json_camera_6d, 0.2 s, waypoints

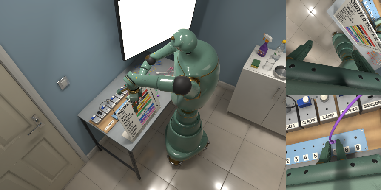R -126 35 1848, -33 34 88, 59 -66 47, 15. L -39 49 1252, 10 63 77, 3 -77 64, 110. Base. Camera 1487, -10 -63 -77
{"right": {"position": [-0.126, 0.035, 1.848], "rotation": [-0.738, -0.674, -0.014, 0.591, -0.657, 0.468], "gripper": 0.015}, "left": {"position": [-0.039, 0.049, 1.252], "rotation": [-0.995, 0.041, 0.093, 0.028, -0.772, 0.635], "gripper": 0.110}, "base": [0.000, 0.000, 0.000]}

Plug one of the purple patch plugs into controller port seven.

{"right": {"position": [-0.126, 0.039, 1.853], "rotation": [-0.741, -0.672, -0.008, 0.590, -0.656, 0.471], "gripper": 0.000}, "left": {"position": [-0.040, 0.049, 1.252], "rotation": [-0.995, 0.041, 0.094, 0.028, -0.772, 0.635], "gripper": 0.110}, "base": [0.000, 0.000, 0.000]}
